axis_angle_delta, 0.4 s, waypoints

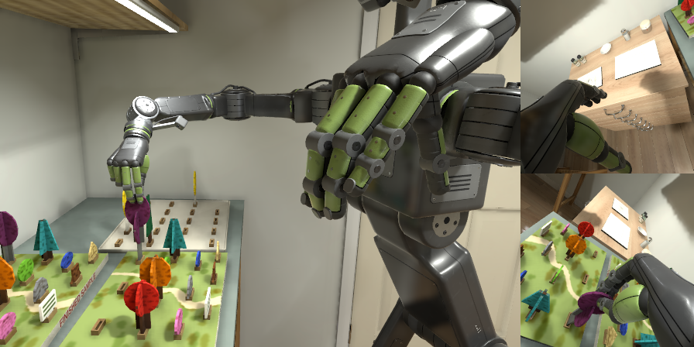R 507 -271 1020, 2 14 -99, 39 91 14, 0, tips 16 40 123, 24 52 125, 7 53 124, -10 43 56, -22 42 51. L 358 360 1204, 0 0 -100, -100 0 0, 96, tips 15 12 123, 21 -106 124, 4 -106 125, -13 -107 122, -28 -104 102. Base. Camera 553 587 1282, -36 -90 -24, -93 37 2

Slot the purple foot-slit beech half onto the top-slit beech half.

right position: -0.1 -0.1 -1.5; rotation: 0.10 0.99 0.06 0.1; gripper: 0.0; thumb: 0.7 3.7 -2.2; index: -0.7 -2.1 -1.1; middle: -0.3 -1.8 -1.1; ring: 0.0 0.0 0.0; little: 0.0 0.0 0.0
left position: 0.0 0.0 0.0
base: 0.0 0.0 0.0
